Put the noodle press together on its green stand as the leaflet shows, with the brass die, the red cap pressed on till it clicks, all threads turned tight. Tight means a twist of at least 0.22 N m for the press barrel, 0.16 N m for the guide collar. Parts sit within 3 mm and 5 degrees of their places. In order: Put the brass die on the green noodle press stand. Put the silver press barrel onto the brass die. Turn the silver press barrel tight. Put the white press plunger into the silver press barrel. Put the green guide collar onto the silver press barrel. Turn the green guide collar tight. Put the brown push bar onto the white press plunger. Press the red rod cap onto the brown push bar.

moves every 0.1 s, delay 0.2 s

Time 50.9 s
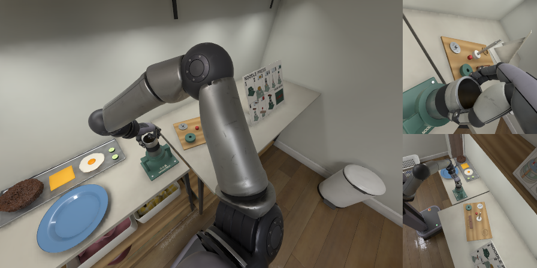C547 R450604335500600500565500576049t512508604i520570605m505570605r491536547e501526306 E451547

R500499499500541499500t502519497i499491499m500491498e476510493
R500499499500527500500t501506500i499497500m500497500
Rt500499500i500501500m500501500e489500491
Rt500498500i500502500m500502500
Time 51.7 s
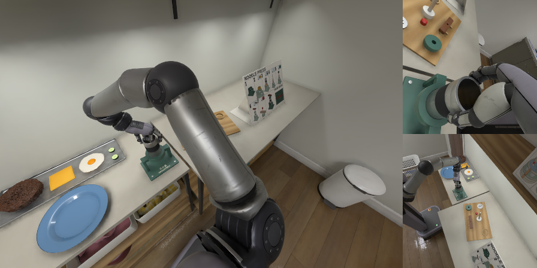C547 R449604335500600500599500513054t512506604i520573605m506573605r491536547e488531303 E451547

Rr501498506
R500499498500490500500r500499505
R500499499500471500500t500501500
R500499499500452500500r500500502e519480492
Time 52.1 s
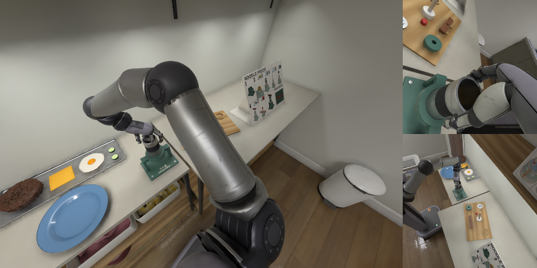C547 R449604335500600500599500513068t513499604i520579606m506579606r492534552e488531302 E451547

R500499499500439500500
R500498498500433500500e538477497
R500498498500430500500
R500499498500430500500e552485507
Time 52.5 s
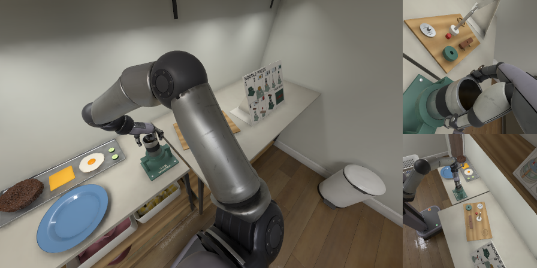C547 R449604335500600500584500555067t513499604i520579606m506579606r492534555e493526300 E451547

R500499498500430500500
R500499498500430500500e561501518
R499499498500430501500
R499500498500432501500
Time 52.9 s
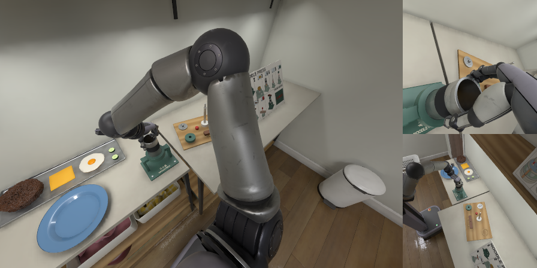C547 R449604335500600499517501598067t513500604i520579606m506579606r492534555e509520302 E451547

R500500498501435501500e559529525
R500499498501438501500
R499499498501440501500e549556534
R498499499501441500500e541570538
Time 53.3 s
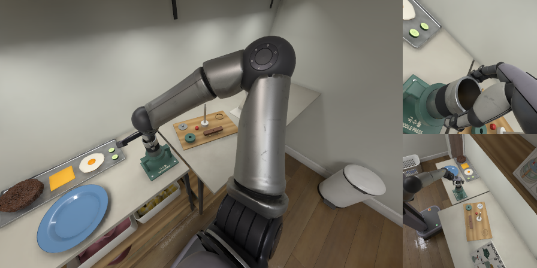C547 R449604335500600499442501581067t513500604i520579606m506579606r492534555e530525309 E451547

R500500501501442500500
R501500502500442500500
R501499501500444501500
R500498499500448501500
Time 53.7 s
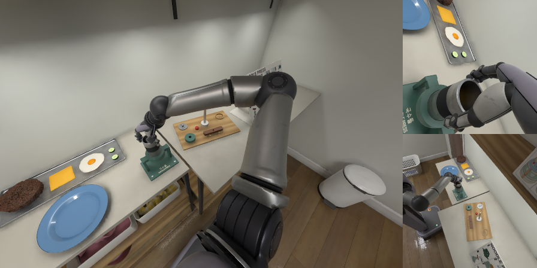C547 R449604334501600500406501533067t513500604i520579606m506579606r492534555e543545321 E451547

R499498499500458502500t500508500i500493500m500493500
R499499499500474501500t500513500i500489500m500488500
Rt500512500i500489500m500488500
Rt500506500i500489500m500488500
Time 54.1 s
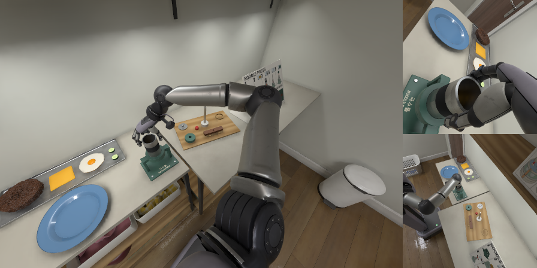C547 R449604335501600500406501467064t513501604i520578606m506577606r492534555e541553325 E451547

Rt500509500i499497500m500496499
Rt501521497i499493499m499492497r500500498
Rt502533493i498488498m499487496
Ri499487498r500500497
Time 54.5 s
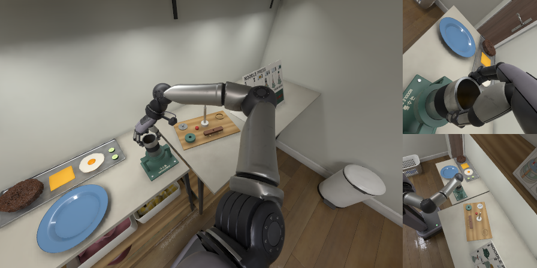C547 R449604335500600500410500457051t513506605i520570606m506569606r492534555e539554326 E451547

R500499498500502500500t502532493i499484498m500483496
R499499498500516500500t502531493r500500498e510502498
R500499499500533500500r500500498
R499499498501549500500e517478486
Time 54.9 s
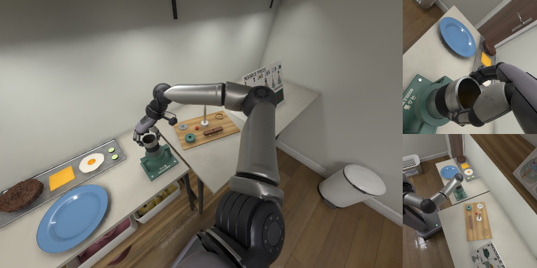C547 R449604335500600500410500457049t513509605i520570605m505570605r492534552e539554326 E451547

R499500497501557501500r500500498e503447473
R499499498500559501500e485424461
R500499499500558501500m500484496r500501498
R500499500500557501500t506532492e452424445
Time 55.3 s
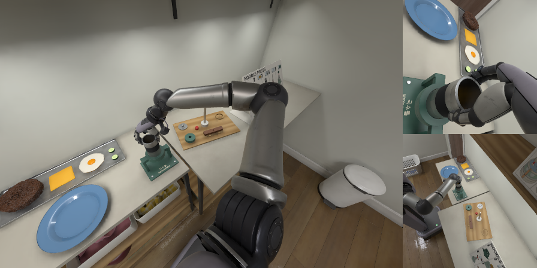C547 R449604334501600501400501503049t511508605i520569605m505569605r492534550e543547322 E451547

R501499499500557501500
R500499499500558501500
R500499499501560500500t505532493r500501499
R499499499501559500500e444485467
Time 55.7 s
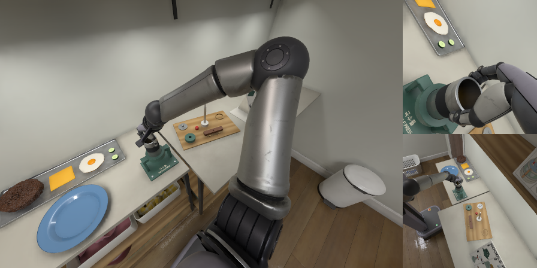C547 R449604335500600499423501564049t511509604i520570605m505570605r492535548e530522305 E451547

R499499498501553500500
R499499498501545500500
R499500498501536499500
R499499498500528499500e477504495
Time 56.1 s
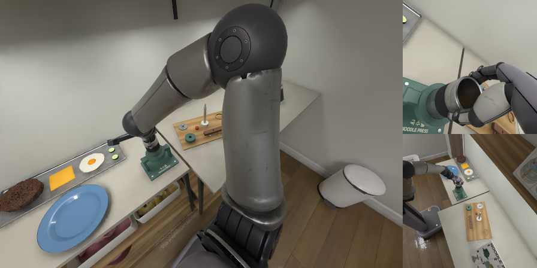C547 R450604335500600499479500598049t513509604i520570605m506570605r492536547e512514293 E451547

R499499498500524500500
R499499499500522500500
R499499498500522500500
R499499498500521500500
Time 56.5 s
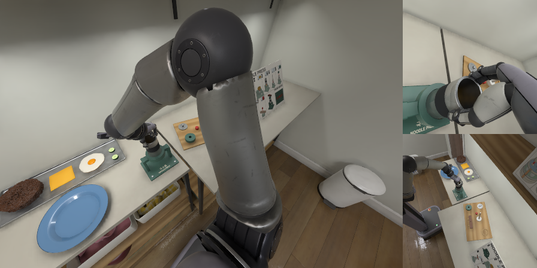C547 R450604335500600500514500599049t513509604i520570605m506570605r492536547e503515290 E451547

R499499499500521500500
R499499499501521500500e486507501
R499499499501522499500
R500499499500522499500
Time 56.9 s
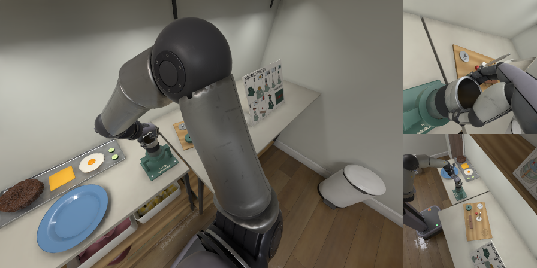C547 R449604335500600499541501591049t512509604i520570605m506570605r492536547e497517289 E451547

R500499498500522500500t507532493i497484498r500501499
R500499498500521500500
R500499498500517500500
R500499498500513500500
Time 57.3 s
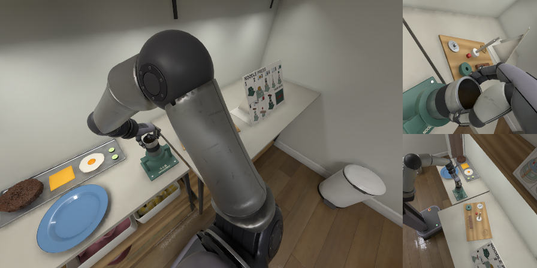C547 R449604335500600500563500578049t511509604i521570605m506570605r492536547e493519289 E451547

R500499498500510500500t509532493
R500499498500508500500
R500499498500508500500
R500499498500508500500
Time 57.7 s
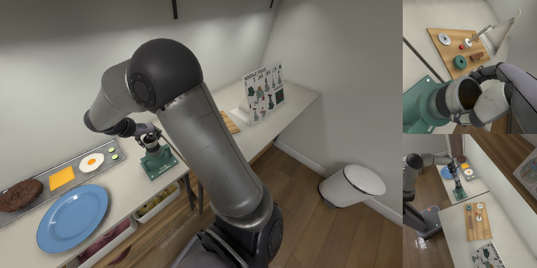C547 R449604335500600500574500567049t509509604i520570605m506570605r492537546e490521290 E451547

R500499498500498500500t511532493m498482496
hold
hold
hold
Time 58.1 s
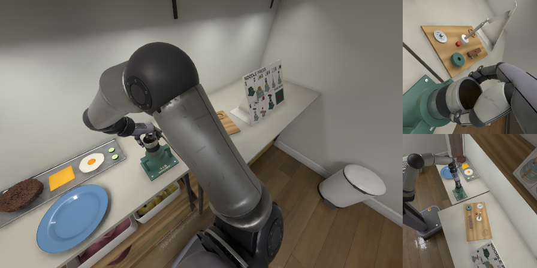C547 R449604335500600500578500563049t510509604i521569605m506571605r492537546e489522290 E451547

hold
Rt506518497i498491499m499490498
Rt501502500i500499500m500499500
Rt500499500i500501500m500501500
Rt500497500i500502500m500502500
Rt500497500i500503500m500503500
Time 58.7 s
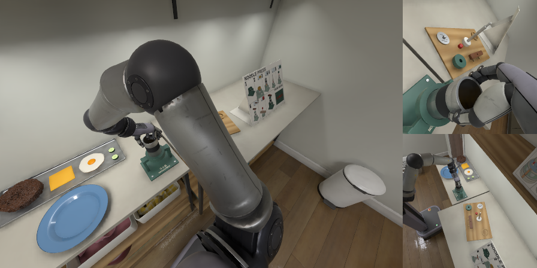C547 R449604335500600500575500566050t512508604i521570605m506571605r492537546e490521289 E451547

Rt501492500i500507500m500507500r500499502
Rt501492500i499510500m500509500r500498505
Rt501495500i499506500m499505500r500498506
Ri499501500m499500500r500498505
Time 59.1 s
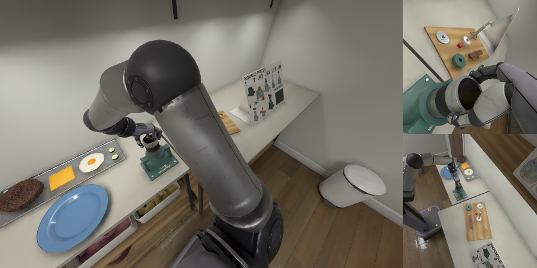C547 R449604335500600500576501565059t512504604i521575605m506575606r492536547e489521290 E451547

Rr500499504
R500495499t500501500r500500503
R500486499i500499500
R501473501500499500500t500508500i500493500m500493500
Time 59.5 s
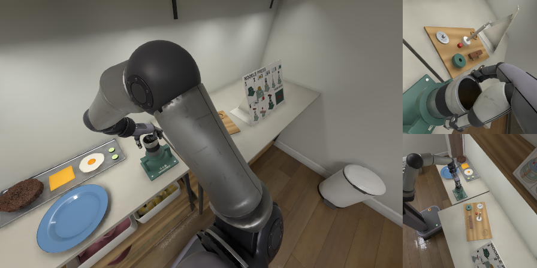C547 R449604335500600500576500565068t512499604i520580606m505579606r492534553e489521290 E451547

R504462504500496500500t500512500i500489500m500488500e519488496
R511458512500491500500t500512500i500489500m500488500e527486499
R522462524500486500500t500511500i500489500m500488500e536486504
R532473536500482500500t500511500i500489500m500488500e541488510
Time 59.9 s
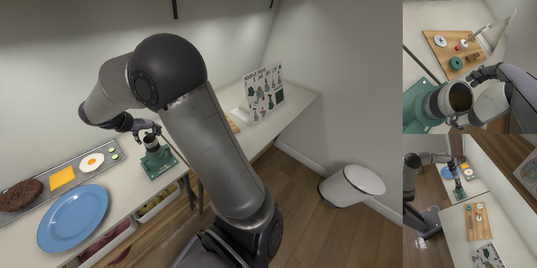C547 R449599335500600500575500566060t512503605i520576606m505575606r492534555e492519288 E451547

R538487543500479500500t500510500i500495500m500494500e544493515
R541498547501477500500t500503500i500494500m500495500e545497518
R541505547501476500500t500503500e545502520
R541507547501475500500t500503499i500496499m500496499e546505521
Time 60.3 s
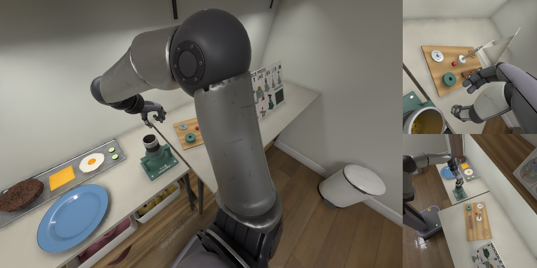C547 R458587346500600499561501579029t512518605i520561606m505559606r492534555e505515291 E451547

R541508547500474500500t500502500i500498500m500499500e548509522
R542509547500473500500e549514522
R542509547501473500500m500501500e550519522
R542509547501473500500e550524522
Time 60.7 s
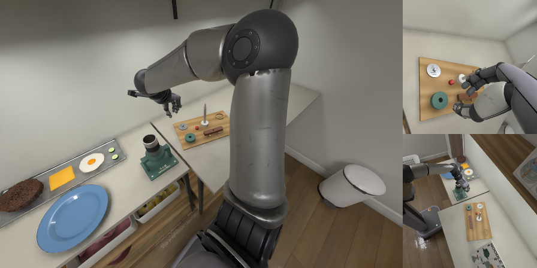C547 R472589362499600499536501593022t513522604i520557605m505556605r492534555e521516298 E451547

R541509547501473500500
R541509547501474499500e537527518
R541509548501475499500e529527517
R539508545501476499500e525529517
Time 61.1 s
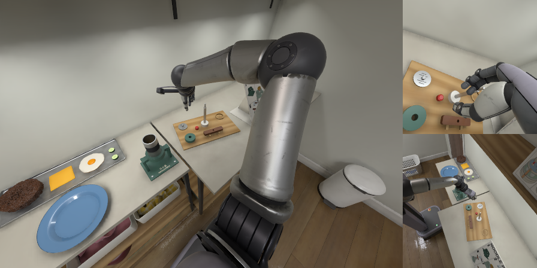C547 R486592378499600499505501600023t512521605i520557606m505557605r492534555e538524306 E451547

R535506541501477500500e525534519
R529505533501478500500e524537518
R522504525501481500500e520536515
R514503516501485500500
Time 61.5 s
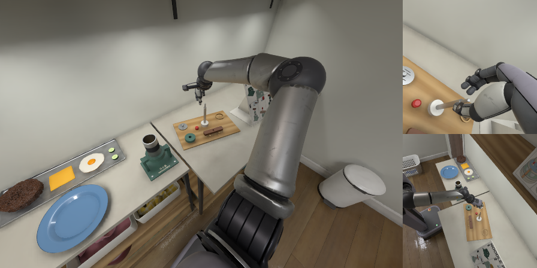C547 R499595394500600499477501597023t512521605i520557606m505557605r492534555e547534312 E451547

R507501508501491500500
R503500502
hold
hold
